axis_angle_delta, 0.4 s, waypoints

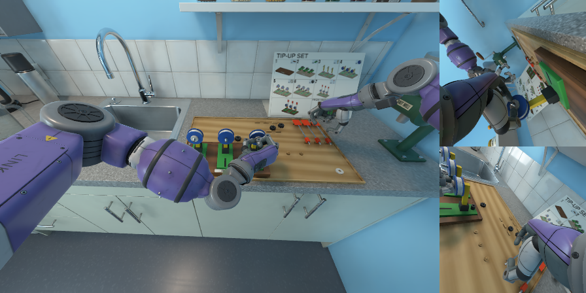R 579 -329 118, 0 0 -100, 82 57 0, 20, tips 17 23 106, 17 72 108, 6 44 74, -10 40 66. L 514 -105 128, 100 -2 2, 2 100 -9, 9, tips 18 -30 107, 18 -62 108, 6 -45 64, -10 -42 57. Base. Head 2 44. Camera 163 3 423, 72 3 -69, 4 -100 0

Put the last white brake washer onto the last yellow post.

right gripper: 2.1; thumb: 0.0 0.0 0.0; index: 0.0 0.0 0.0; middle: 0.0 0.0 0.0; ring: 0.0 0.0 0.0
left position: 0.0 0.0 0.0; rotation: 0.00 0.01 1.00 0.5; gripper: 0.9; thumb: 0.0 0.1 0.0; index: 0.0 0.0 -0.1; middle: 0.0 0.0 0.0; ring: 0.0 0.1 0.1
base: 0.0 0.0 0.0
